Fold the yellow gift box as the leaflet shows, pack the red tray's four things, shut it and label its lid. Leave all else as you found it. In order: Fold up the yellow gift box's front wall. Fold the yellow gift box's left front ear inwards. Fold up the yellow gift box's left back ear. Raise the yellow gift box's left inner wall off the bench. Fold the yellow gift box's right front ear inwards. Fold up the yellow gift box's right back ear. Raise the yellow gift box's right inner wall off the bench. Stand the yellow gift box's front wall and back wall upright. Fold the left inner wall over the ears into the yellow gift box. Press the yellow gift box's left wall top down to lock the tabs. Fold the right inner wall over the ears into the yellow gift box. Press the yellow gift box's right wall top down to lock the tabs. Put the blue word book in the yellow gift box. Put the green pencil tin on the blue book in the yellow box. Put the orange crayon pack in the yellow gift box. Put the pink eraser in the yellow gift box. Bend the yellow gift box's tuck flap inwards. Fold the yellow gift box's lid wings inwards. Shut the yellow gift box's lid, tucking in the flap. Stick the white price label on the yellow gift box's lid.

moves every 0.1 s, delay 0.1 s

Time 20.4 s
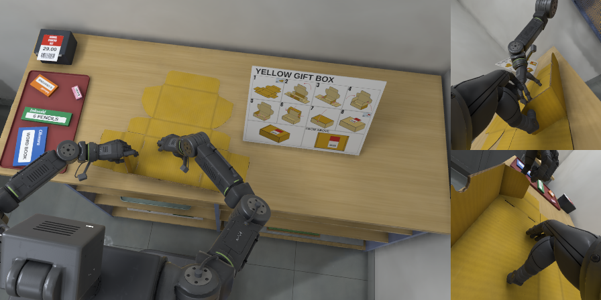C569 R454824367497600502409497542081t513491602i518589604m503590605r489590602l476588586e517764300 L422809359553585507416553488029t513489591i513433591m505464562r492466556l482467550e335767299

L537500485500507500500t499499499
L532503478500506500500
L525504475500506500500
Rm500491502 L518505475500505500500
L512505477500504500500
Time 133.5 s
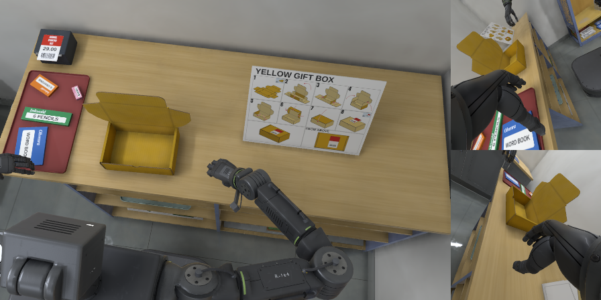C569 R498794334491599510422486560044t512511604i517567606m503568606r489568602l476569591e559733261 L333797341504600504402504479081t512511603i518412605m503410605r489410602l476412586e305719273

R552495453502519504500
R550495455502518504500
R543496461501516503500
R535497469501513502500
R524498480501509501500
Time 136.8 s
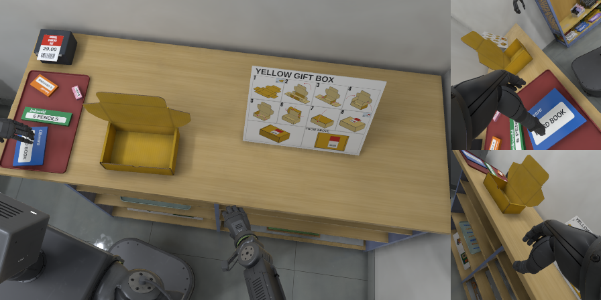C569 R504792300492598519464479591044t512511604i517567606m503568606r489568602l476569591e523709213 L327797370504600503400504502081t512511603i518412605m503410605r489410602l476412586e284719310

hold
hold
Lt500501500i500497499m500499500
Lt500507497i500491496m500495498r500498499l500499500
Lt500514492i500486492m500487493r500491495l499495497
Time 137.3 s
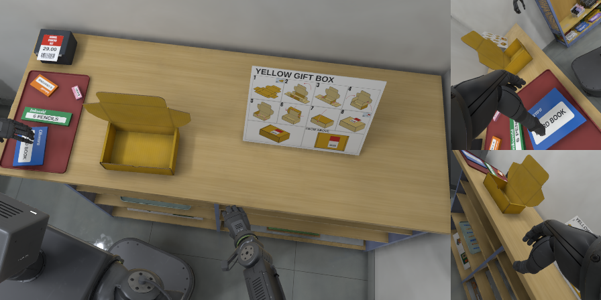C569 R504792300492598519464479591044t512511604i517567606m503568606r489568602l476569591e523709213 L327797370504600503400504502081t512511603i518410604m503410605r489410602l476412586e284719310

Lt499517489i500482488m500486491r500484490l499490493
Lt500514489i500488491m500485489r500483488l499487489
Li500489490m500490491l499487488
Lt501504496i500494494r500494495
Li500496495l499496495
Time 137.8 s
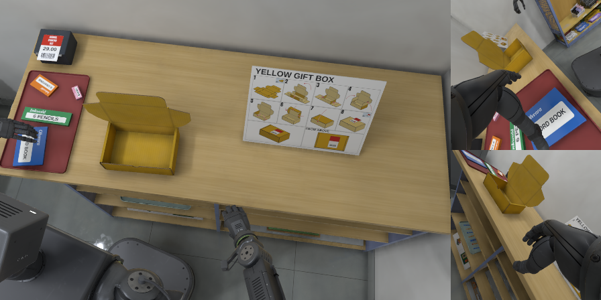C569 R504792300492598519464479591044t512511604i517567606m503568606r489568602l476569591e523709213 L327797370504600503400504502081t512531590i518391592m503390591r489390589l475398573e284719310

Lt500499500i500502501m500500501r500501501l500500501
L499510502497499500500t500496504i500505503m500504504r500505504
L498524505494498501500
L497540510490497501500m500501500
L496551513487496502500t500497502i500504503m500501500
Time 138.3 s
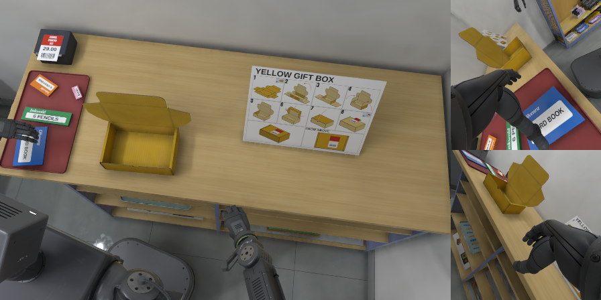C569 R504792300492598519464479591044t512511604i517567606m503568606r489568602l476569591e523709213 L327803371504600497400504500081t513527593i518395594m503393594r489394592l475398574e286719317

L497552512488497502500t500499500i500500501m500502501e530511555
L498546508492498502500t500498501i500502501e526518541
L499538503496499501500t500501499i500499499m500499500
L500530499t500501500m500500501
L500521498t500501500
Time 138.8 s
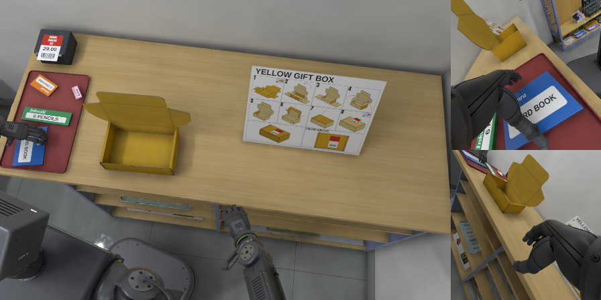C569 R504792300492598519464479591044t512511604i517567606m503568606r489568602l476569591e523709213 L326822374503599486400502497081t513526594i518396595m503394594r489395592l475398574e296724334

hold
hold
hold
hold
hold
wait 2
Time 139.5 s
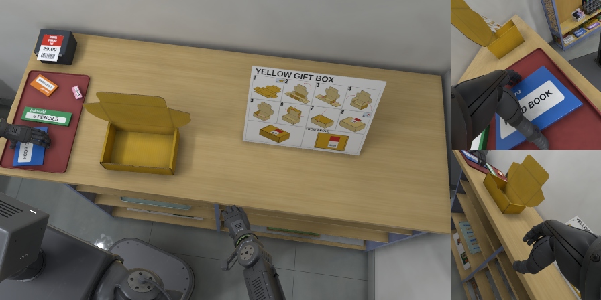C569 R504792300492598519464479591044t512511604i517567606m503568606r489568602l476569591e523709213 L326825374503599486400502497081t513526594i518396594m503395595r489395592l475398574e297726335

L499499500
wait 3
Lt500499500m500502501r500501501
Lt500495503i500504503m500506504r500505504l501503503
hold
Li500505503m500505503r500505504l501503503
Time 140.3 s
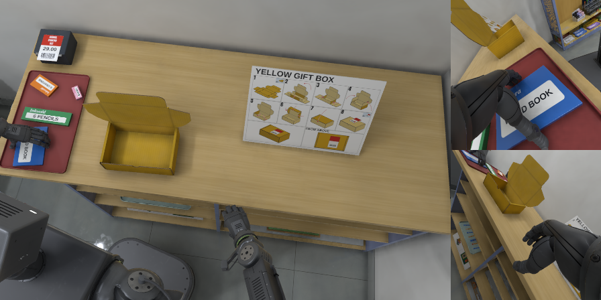C569 R504792300492598519464479591044t512511604i517567606m503568606r489568602l476569591e523709213 L326824374503599486400502497081t513524595i518398596m503398598r489397595l476400575e297726335

Li500505503m500505503r500506504l500503503
Lt500499501i500504503m500505503r500506504l500503503
Lt500498501m500506503r500507503l500504504
Lt500497502i500504503m500506504r500507503l500504504
Lt500496502i500506503m500507503r500507503l500504503
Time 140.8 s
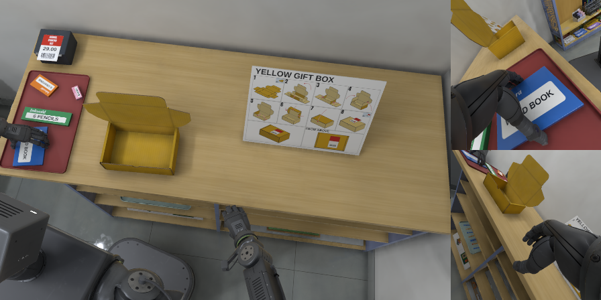C569 R504792300492598519464479591044t512511604i517567606m503568606r489568602l476569591e523709213 L326824375503599486400503497081t513520598i517403600m503400600r490404599l476405580e297726335

Lt500501499i500507503m500507503r500501500l500504503
Li500501500m500508503l500505503
Ll500504503
Lm500508503l500504503
Lm500509503
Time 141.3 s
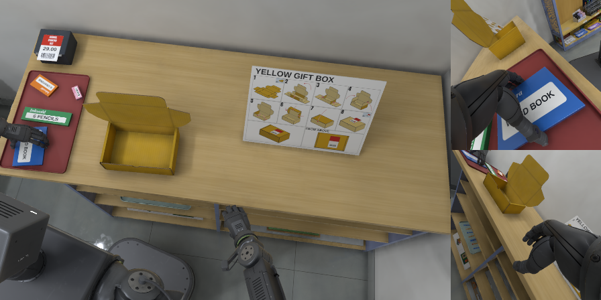C569 R504792300492598519464479591044t512511604i517567606m503568606r489568602l476569591e523709213 L326824375504599486400503497081t513522597i517405601m503401602r489405599l476412585e297726335

Ll500503502
Ll500503502
Lm500509503l500504502
Lt500498501m500505501l500498499
Lt500494503i500503501m500506501
Lt500491504i500505502m500507501r500501500
Lt500491503i500507502m500509502
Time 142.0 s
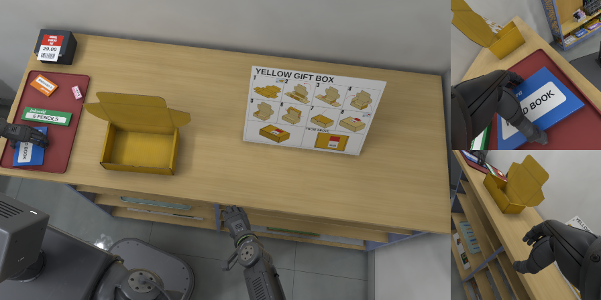C569 R504792300492598519464479591044t512511604i517567606m503568606r489568602l476569591e523709213 L326824375504599486400503497081t513519599i518405601m503401601r489405599l476413586e297726335

Lt499492503i500508503m500509503r500502501
Lt499494502i500509503r500503501
Lt498495502
Lr500504501
L498498498
L498491498e494496492
L498478499e489491487
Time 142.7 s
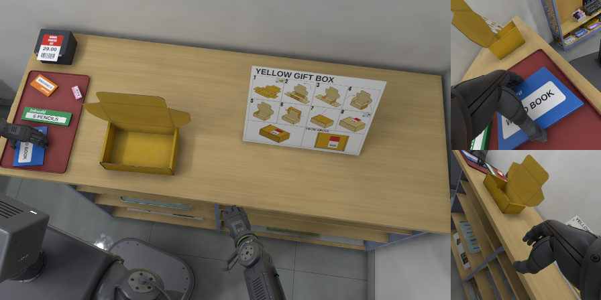C569 R504792300492598519464479591044t512511604i517567606m503568606r489568602l476569591e523709213 L326823374503599486400503497081t513518599i518405601m503405603r489405599l476413586e297726334

L499465499m500504501r501502501
L500453499
L501448499i500502501m501505501r501504501
L501451499
L500459500t498496501m501507501r500506502
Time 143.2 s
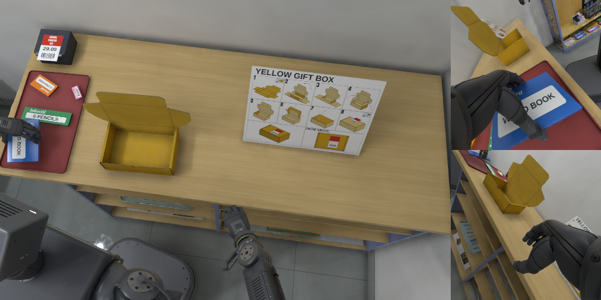C569 R504792300492598519464479591044t512511604i517567606m503568606r489568602l476569591e523709213 L326808374502599486400502497081t513517600i518410603m503404603r490404599l476413586e291720327

L500473500
L499485499
L500494499
hold
hold
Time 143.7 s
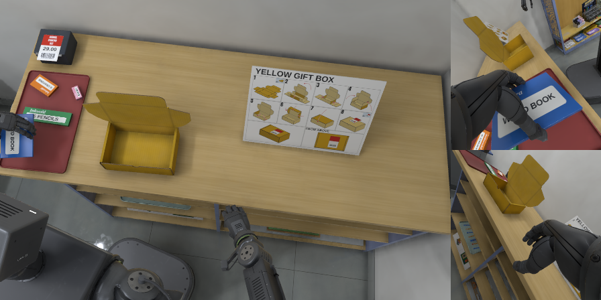C569 R504792300492598519464479591044t512511604i517567606m503568606r489568602l476569591e523709213 L326799374502599486400502497081t513518600i518411603m503405603r489405599l476413586e288717322

L512497498500495499500
L525495496500489498500
L540492495499483497500t497495501i499500500m501506501r501506502
L549490493499480496500
L555490493499478495500
L557490493499477495500
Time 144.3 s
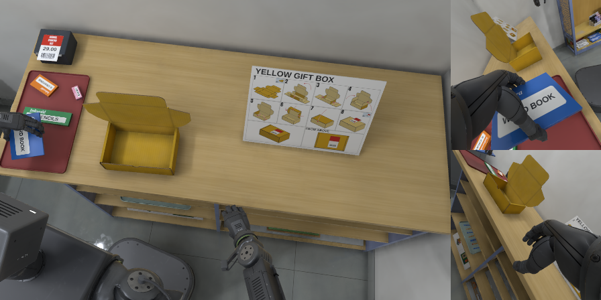C569 R504792300492598519464479591044t512511604i517567606m503568606r489568602l476569591e523709213 L338797373508599486402505479081t513517599i517411603m503405603r489405599l476413586e287716320

L557491493499476495500
L557492493499476495500
L557493494499476495500
L556494494499477495500
L554495495499479494500
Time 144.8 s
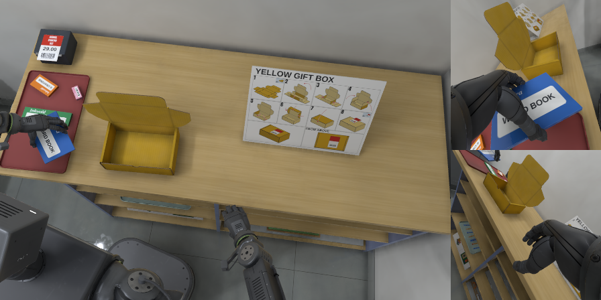C569 R504792300492598519464479591044t512511604i517567606m503568606r489568602l476569591e523709213 L359795371516598488413508451081t513517599i517411603m503405603r489405599l476413586e288716321

L552496495499480494500
L551498495499480494500
L553499495500479495500
L555500497500477495500
L558500498500476494500i500499499e532529537
